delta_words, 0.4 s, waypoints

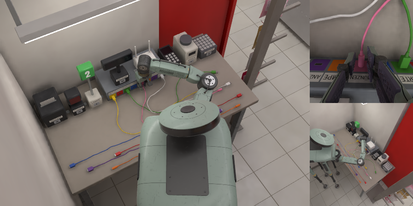R -92 1718 1226, -7 99 10, -86 -1 -51, 23. Base. Camera 1771, -1 84 54, 100 1 0

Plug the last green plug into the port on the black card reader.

R right 32 up 47 near 45 cw 13 open 8 B500500500
